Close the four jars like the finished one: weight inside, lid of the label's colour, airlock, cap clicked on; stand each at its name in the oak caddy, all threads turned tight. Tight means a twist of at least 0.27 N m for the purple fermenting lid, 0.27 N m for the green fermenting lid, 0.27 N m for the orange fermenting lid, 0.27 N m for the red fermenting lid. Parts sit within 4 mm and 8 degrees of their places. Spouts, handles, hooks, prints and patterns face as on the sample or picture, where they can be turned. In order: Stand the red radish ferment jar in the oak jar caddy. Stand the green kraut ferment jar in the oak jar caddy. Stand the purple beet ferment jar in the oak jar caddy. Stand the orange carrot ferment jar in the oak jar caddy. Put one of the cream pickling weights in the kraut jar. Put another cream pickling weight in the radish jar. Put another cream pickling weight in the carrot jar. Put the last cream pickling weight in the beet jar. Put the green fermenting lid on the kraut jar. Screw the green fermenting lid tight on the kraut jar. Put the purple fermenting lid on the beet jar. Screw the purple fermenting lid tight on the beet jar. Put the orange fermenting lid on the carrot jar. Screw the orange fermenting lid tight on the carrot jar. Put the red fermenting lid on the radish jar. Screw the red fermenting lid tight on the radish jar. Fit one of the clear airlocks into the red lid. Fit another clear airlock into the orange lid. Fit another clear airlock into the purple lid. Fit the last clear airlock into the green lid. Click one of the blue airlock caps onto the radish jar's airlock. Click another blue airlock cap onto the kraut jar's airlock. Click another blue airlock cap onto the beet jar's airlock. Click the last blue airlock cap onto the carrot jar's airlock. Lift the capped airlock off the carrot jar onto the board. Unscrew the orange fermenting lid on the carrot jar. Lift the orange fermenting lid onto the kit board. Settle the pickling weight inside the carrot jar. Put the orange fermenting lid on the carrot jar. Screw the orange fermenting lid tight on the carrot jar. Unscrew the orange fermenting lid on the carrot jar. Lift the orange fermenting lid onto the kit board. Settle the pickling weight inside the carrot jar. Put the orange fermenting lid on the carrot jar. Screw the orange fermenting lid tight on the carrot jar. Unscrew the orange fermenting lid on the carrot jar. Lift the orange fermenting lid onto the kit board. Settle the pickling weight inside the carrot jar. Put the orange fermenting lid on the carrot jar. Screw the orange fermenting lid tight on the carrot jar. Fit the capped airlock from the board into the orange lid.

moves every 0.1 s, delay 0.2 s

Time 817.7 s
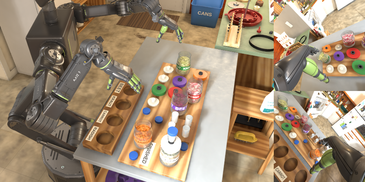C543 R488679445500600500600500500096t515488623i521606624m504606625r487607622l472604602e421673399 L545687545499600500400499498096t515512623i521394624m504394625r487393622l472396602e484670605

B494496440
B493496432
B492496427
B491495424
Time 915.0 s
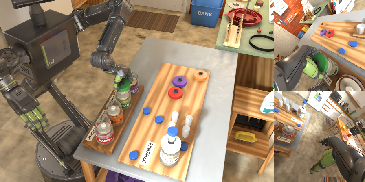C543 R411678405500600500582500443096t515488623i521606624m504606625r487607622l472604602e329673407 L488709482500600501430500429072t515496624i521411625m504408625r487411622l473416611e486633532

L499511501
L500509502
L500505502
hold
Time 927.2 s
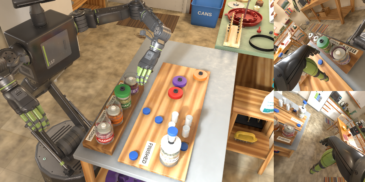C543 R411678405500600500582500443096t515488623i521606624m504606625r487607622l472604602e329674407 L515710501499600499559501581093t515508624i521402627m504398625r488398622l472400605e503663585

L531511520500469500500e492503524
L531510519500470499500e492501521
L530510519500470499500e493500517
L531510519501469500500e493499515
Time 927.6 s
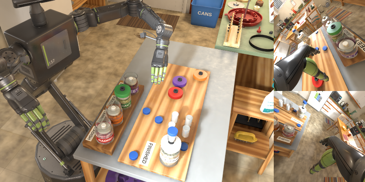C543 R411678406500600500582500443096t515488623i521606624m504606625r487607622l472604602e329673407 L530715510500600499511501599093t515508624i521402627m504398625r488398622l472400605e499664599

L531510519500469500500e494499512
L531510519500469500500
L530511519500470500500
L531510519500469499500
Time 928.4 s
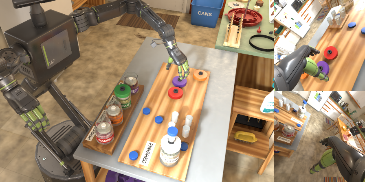C543 R411678406500600500582500443096t515488623i521606624m504606625r487607622l472604602e330674406 L555724526499600500432500573093t515508624i521402627m504398625r488398622l472400605e496664605

L509513507500490499500e503501495
L504512503500496499500e502500496
L501507501
hold
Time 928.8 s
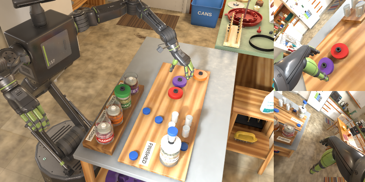C543 R411678406500600500582500443096t515488623i521606624m504606625r487607622l472604602e330674407 L562730529500600500418500557093t515508624i521402627m504398625r488398622l472400605e497665603

L499500501
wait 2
L499500500
L498508500
L497516500
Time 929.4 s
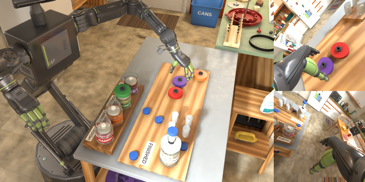C543 R411678406500600500582500443096t515488623i521606624m504606625r487607622l472604602e330674406 L562731529500600500418500557093t515508624i521402627m504398625r488398622l472400605e498665603

L497519500
L499517501
L499515501
L499513501
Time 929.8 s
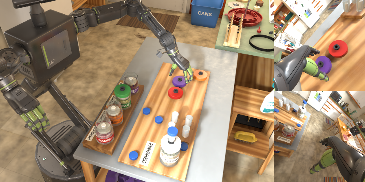C543 R411678406500600500582500443096t515488623i521606624m504606625r487607622l472604602e330674406 L561737529500600500418500557093t515508624i521402627m504398625r488398622l472400605e498667602

L499508500
hold
hold
hold
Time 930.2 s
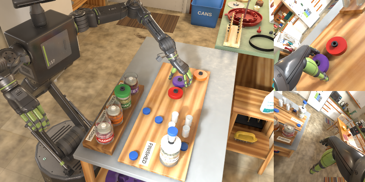C543 R411678406500600500582500443096t515488623i521606624m504606625r487607622l472604602e330674406 L561743529500600500418500557093t515508624i521402627m504398625r488398622l472400605e499669601

hold
Lt500494500i500499499m500507500r500506500l500505502
Lt500488500i500505499m500513500r500512500
Lt500489500r500511500l500505502
Lt500497499i500505498r500505500l500502501
Lt500493501i500498500
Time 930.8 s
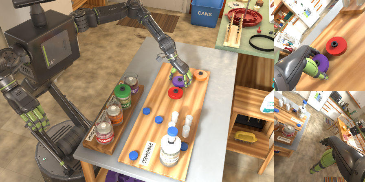C543 R411678406500600500582500443096t515488623i521606624m504606625r487607622l472604602e330674406 L561743529500600500418500557082t515502625i521404627m504405625r488404622l473406608e499669601

Lt501472499i500507502m500508500
L499496501t502454493i499518502m501513499
L499485501500499500500t502452489i499522500m501518498r500508500
L497470500500498500500t501454489i499523500m501521498
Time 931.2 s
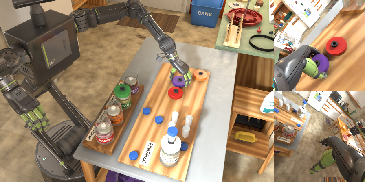C543 R411678406500600500582500443096t515488623i521606624m504606625r487607622l472604602e330674406 L561743529500600500418500557072t517494625i521408627m503406625r488409622l473409608e499669601

L491456498500495500500t501453487i499525498m501523497r501509500l500501500e495483508
L484449496500491500500t501455488i499523499e495480507
L474454493500485500500t500458490i499520499m502521497
L466465491501479500500t499464493i499516500m502515499r501506500
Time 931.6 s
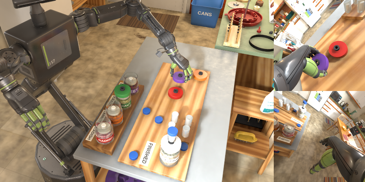C543 R411678406500600500582500443096t515488623i521606624m504606625r487607622l472604602e330674407 L560732529500600500416500554070t517492625i521409627m503406625r487409622l473409609e497665603

L461476488501475500500t497472496i500511500m502513499r501504500
L458483487500474500500t497481499i500506501m501510500r501503500
L457487486500474501500t496489500i499501500m501508500r501502500
L457488487500474501500t497493500i499499500m501507500e508483471
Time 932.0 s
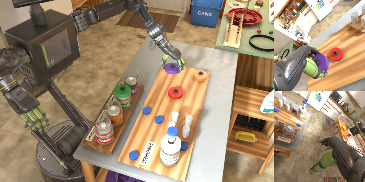C543 R411678406500600500582500443096t515488623i521606624m504606625r487607622l472604602e329673407 L546716525500600500404500528070t517493625i521409627m504406625r487410622l473410608e496659603

L456489487500473501500t499484499i499503500m501511499r500504500
L456489487500473500500t501468496i499512500m501515499r500505500
L457488486501474500500t503452489i499522500m501520498r500508500
L457488486501474501500t503451488i499521499e502478454
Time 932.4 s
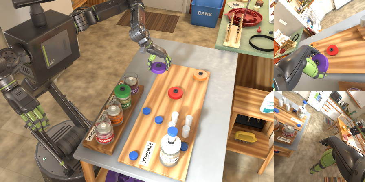C543 R411678406500600500582500443096t515488623i521606624m504606625r487607622l472604602e330674407 L528711519500600499401500489073t514495625i521409627m504407625r488409621l473410608e500652592

L456489487500474502500t503454489m501521497r501508500l500501501e494467451
L457489488500474501500t502458491i499518499m501520498e488462453
L463490490501478501500t500464494i499515500m501516499r501507500e486467460
L471494492501483501500t499472496i499511500m501513499r501504500e486475468
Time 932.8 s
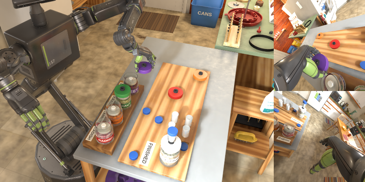C543 R411679405500600500582500443096t515488623i521606624m504606625r487607622l472604602e330674407 L510706512501600499412500452070t516493625i521410627m504406625r487410621l473410609e500643574

L482502495500488501500t498481498i499506500m501511499r501503500e489484478
L490509498499493501500t497488499i499502500m501509500r501502500e494494485
L495509500500497501500t497492500i499500500m501508500
L498506501t498490500m501510500r501503500
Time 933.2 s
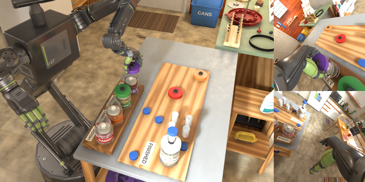C543 R411679405500600500582500443096t515488623i521606624m504606625r487607622l472604602e330674407 L498704508501600500428501431071t516494625i521409626m504406625r487410621l473411609e495631560

Lt500483499i499504500m501511499
L499500501t501472498i499509501m500513499r500504500
Lt502464495i499514500m500516498r500506500
Lt501465495i499513500
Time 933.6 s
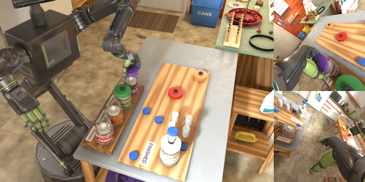C543 R411679405500600500582500443096t515488623i521606624m504606625r487607622l472604602e330674406 L497707508500600500430500429073t514496624i521409626m504407625r488410621l473411609e494632558

L500501501t501466495
L500507499t500467495i499511500
L500513497500500499500t500470496i500510500m501515498
L500515498t499473497i500509500m501514499r501505500
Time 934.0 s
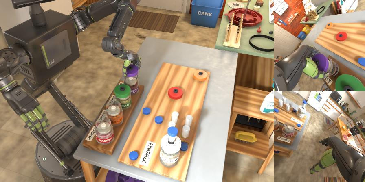C543 R411678405500600500582500443096t515488623i521606624m504606625r487607622l472604602e330674407 L497707508500600500430500429071t516494625i521410626m503407625r487410621l473411609e495632558

L500514500t499476498i500507500m501512499
L499512502t499480499i499505501m501510500r501504500
L499510502t499482499i499504500
L500506501t498483499m501512499r501503500
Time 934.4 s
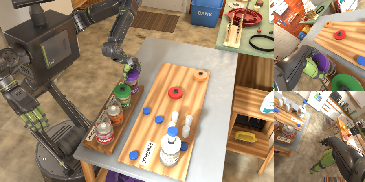C543 R411679405500600500582500443096t515488623i521606624m504606625r487607622l472604602e330674407 L497713507501600500430501429071t516495625i521410626m504407625r487410621l473411609e496635555

Lt499477498i499507500m501514499r501504500
Lt499476498i499508501
Lt499477498
L499501501499501500500t499479499i500507501m501513499
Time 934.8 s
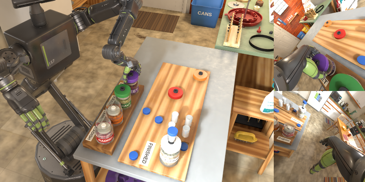C543 R411678405500600500582500443096t515488623i521606624m504606625r487607622l472604602e330674407 L497716507501600500430501429071t516495624i521409626m504407625r488410621l473411609e496637554

L499501501499510500500t499477498
L498501500500521500500t499474498i499509500m501514499
L497501500500534500500t499472497i499510500r501505500
L496501500500544501500m501515499e502496528
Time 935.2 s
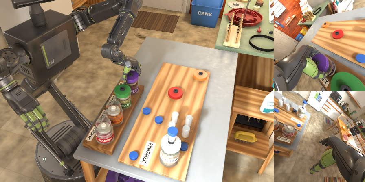C543 R411679405500600500582500443096t515488623i521606624m504606625r487607622l472604602e330674407 L497716507501600500423501436071t516495624i521410626m504407625r488410621l473411609e496636555

L495501501500548501500t499473498i499509501e502497536
L495501501500549500500t499474498i499508501m501514499e502501543
L495501502500550500500e501508551
L495501503500550500500t499472497i500509500e502521560
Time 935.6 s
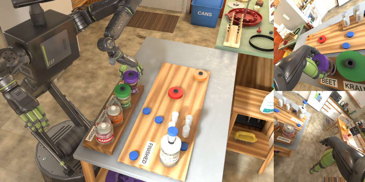C543 R411678405500600500582500443096t515488623i521606624m504606625r487607622l472604602e329673407 L495716506501600500400501494071t516495625i521410626m504407625r488410621l473411609e497635566

L495502504500550501500t500469496i500512500m501516499e500530563
L496502504500549501500t500468496r501506500e494527558
L497501504500545500500t500469496i499511500e490519547
L497501504500541500500t500470496i499510500m501515498e490515535
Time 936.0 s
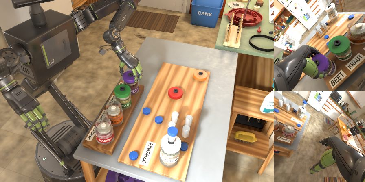C543 R411678406500600500582500443096t515488623i521606624m504606625r487607622l472604602e329673407 L493716507500600499421500562071t515494625i521410626m504407625r488410621l473411609e497642589

L498502504500538501500t499472497i499509500r500505500e491509525
L498502504500535501500t499474498i499508501m501514499
L499501504500534501500t499476498i499507500m501513499e499515511
L499501504500534501500t499478498i500506500e503524507
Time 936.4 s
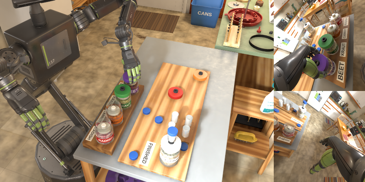C543 R411678406500600500582500443096t515488623i521606624m504606625r487607622l472604602e329674407 L492716508500600499469501595071t515495625i521410626m504407625r487410621l473411609e493648604

L500501504500535501500t500476498i500507500e506524500
L500501504500536500500e507516494
L500501504500539500500t499478499i499505501r501504500e509509487
L501501504500543500500t499479499m501512500e512507478
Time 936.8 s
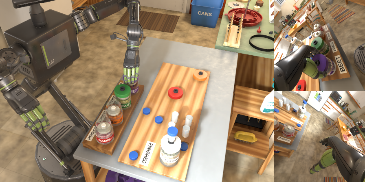C543 R411678406500600500582500443096t515488623i521606624m504606625r487607622l472604602e330674407 L493716510499600499519501598071t515495624i521410626m504407625r487411621l473411609e494656607

L502501504500547501500t499480499i499504500e515506469
L502501504501549501500t499474497i500508500m501513499e516505462
L503501503501550500500t500467495i500511500m501515498r501505500e515503457
L503501502500550500500t500468496
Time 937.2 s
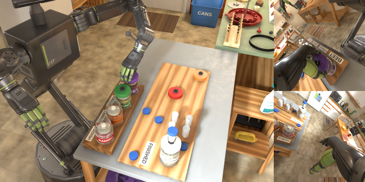C543 R411678406500600500582500443096t515488623i521606624m504606625r487607622l472604602e330674407 L494716511499600500573501568072t515495624i520410626m504408625r487411621l473411609e498659599

L503501502500550500500t499471497i499509501m501514499e510500453
L503501501501550500500t498475498i499507501m501511500
L503501500501545500500t498478498i499505500r501504500e504499458
L502501500500535500500m501512499
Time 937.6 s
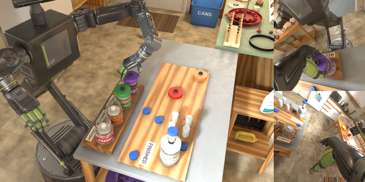C543 R411678405500600500582500443096t515488623i521606624m504606625r487607622l472604602e329673407 L495717512499600500600501502071t516495624i521410626m504408625r487411621l473411609e504660581

L501501500500522500500t497476498i499507500m501513499
L500500501500510500500t497477498i499506500
Lt496479498i500505500m501512499
Lt496480499i500504500m501511499
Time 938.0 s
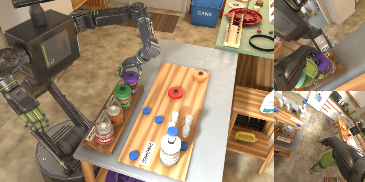C543 R411678405500600500582500443096t515488623i521606624m504606625r487607622l472604602e329673407 L496717511499600501591501460071t516495624i521410626m504408625r488411621l473411609e505660569

Lt496482499i500503500
L499500501t498491500i499501500m500505500r500502500
Lt501500500i499500500m499500500r499500500
Lt501502500i500498500m500498500r500498500l500498499
Lt500503500i500496500m500496500r500495500l500496499
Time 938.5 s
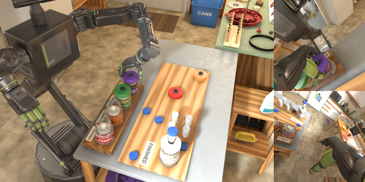C543 R411678405500600500582500443096t515488623i521606624m504606625r487607622l472604602e329673407 L496717511499600501591501459073t516497624i521410626m504408625r487411621l473411609e505660568

Lt499507500i500492500m500493500r501492500l500492497
Li500495500m500496500r500494500
Lt499503500i500499499m501500500
Ll499499499
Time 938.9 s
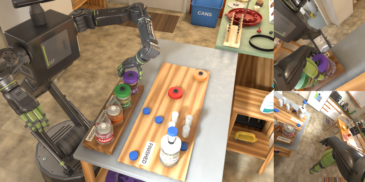C543 R411678405500600500582500443096t515488623i521606624m504606625r487607622l472604602e329673407 L496717511499600501591501459085t516503624i521403626m503402625r488404621l473405607e505660568

Lt500499500m500501500
Li500499500
L500497501
L500494502
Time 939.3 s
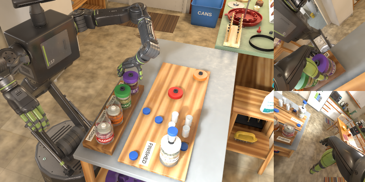C543 R411678405500600500582500443096t515488623i521606624m504606625r487607622l472604602e329673407 L496717511499600501591501459085t515504624i521404625m504403625r487403621l473405607e505660568

L500489502500498500500
L499484502500493500500e498489505
L498484499500483499500
L496488495499471499500
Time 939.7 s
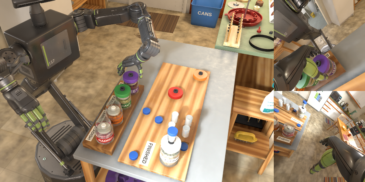C543 R411678405500600500582500443096t515488623i521606624m504606625r487607622l472604602e329673407 L496714511499600501592501461085t515504624i521403625m504403625r487403621l473406607e505659569

L496494494499472500500
L498498498499485500500
L499499500
hold
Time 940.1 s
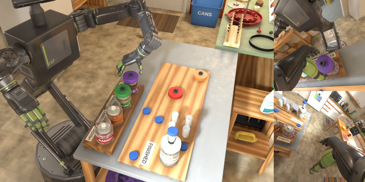C543 R411678405500600500582500443096t515488623i521606624m504606625r487607622l472604602e330674407 L495710509500600500600500495085t515504624i521403625m504403625r487403621l473406607e504656575

hold
L500500501500491501500t500487500i500512500m500513500r500513500l500506502
L500501502500481502500e498500517
L500501503500471501500t499488500i500511500m500512500r500511500l500506501
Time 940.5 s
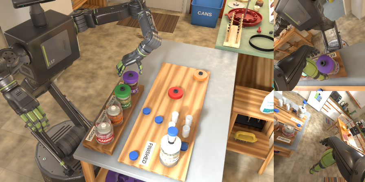C543 R411679405500600500582500443096t515488623i521606624m504606625r487607622l472604602e330674407 L495710509500600500600500501080t516501624i521406625m504406625r487406621l473408608e504657576

L500500502500462500500t500488500i500506500m500503500l499502499
L499499502499458500500t500497500i500503500m500502500l499499499e491500538
L499499502499457500500t501485499i500508500m500505500l499499499
L499499501499458500500t500503500i500499500m500501500
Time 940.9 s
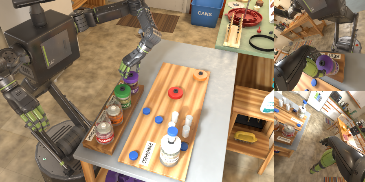C543 R411678405500600500582500443096t515488623i521606624m504606625r487607622l472604602e329674407 L495710509499600500590501543054t515486624i521418625m504417625r487417621l473416610e502657586

L499499501499458500500i500498500e486496532
L499499501500457500500
L499499501500458500500
L499499501499461500500
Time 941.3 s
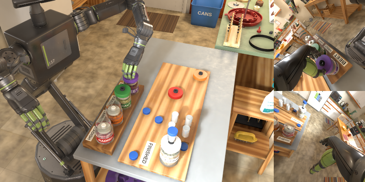C543 R411678406500600500582500443096t515488623i521606624m504606625r487607622l472604602e329673407 L495710509500600499540501592055t515487624i521418625m504418625r487417621l472415610e495655604

L499499500499463500500e491489511
L500499500500464500500
L500499500500464500500e501500499
L500499500500466500500e506509495
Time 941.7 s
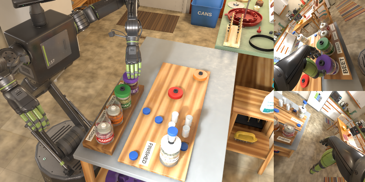C543 R411678406500600500582500443096t515488623i521606624m504606625r487607622l472604602e330674407 L495710509500600498492502600056t515488624i521418625m504418625r487417621l472415610e492653609

L501499500499471500500
L501500500499478500500
L500505500500488500500
L499510501
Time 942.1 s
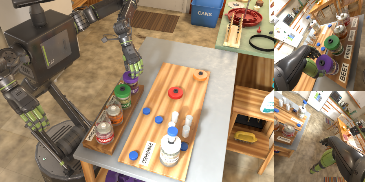C543 R411678406500600500582500443096t515488623i521606624m504606625r487607622l472604602e330674407 L495710509501600498449502586056t515488624i521418625m504418625r487417621l472415610e493654607

L500513501
L500513502500505500500
L500514502501519501500
L500514503502532502500e495507511
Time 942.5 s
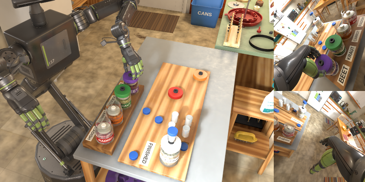C543 R411678406500600500582500443096t515488623i521606624m504606625r487607622l472604602e330674407 L495713509502600498444503583056t515489624i521419625m504418625r487417621l472415610e495654605

L501515503502537502500e497506506
L501516502502536501500i501499501m501499501e501507500
L501516502502537501500e505511494
L501516502502539501500t501499501e509519489
